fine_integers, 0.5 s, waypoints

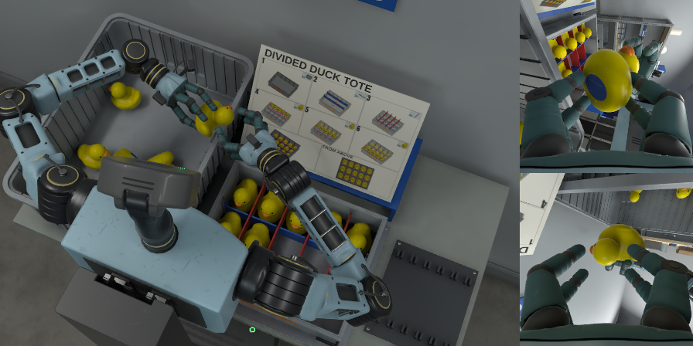R 415 27 312, 47 83 -31, -88 44 -18, 51, tips 19 -33 131, 19 34 131, -19 33 131, -19 -34 131. L 422 107 289, -25 -93 -26, 1 -27 96, 48, tips 18 31 130, 19 -33 131, -19 -29 131, -19 30 131. Base. Camera -240 -343 1699, 37 18 -91, 40 -92 -1
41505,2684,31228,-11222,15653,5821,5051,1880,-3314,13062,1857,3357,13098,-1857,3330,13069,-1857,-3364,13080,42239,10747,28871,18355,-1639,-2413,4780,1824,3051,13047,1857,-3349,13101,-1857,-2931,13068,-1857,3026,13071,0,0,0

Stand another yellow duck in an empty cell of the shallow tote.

43012,5634,30476,-11566,16205,5088,3472,1880,-2508,13064,1857,2448,13102,-1857,2544,13072,-1857,-2511,13083,42272,10824,28802,18342,-1639,-2409,3301,1820,1892,12818,1857,-1208,12619,-1857,-1427,12750,-1857,1293,12652,-16,-2,-1
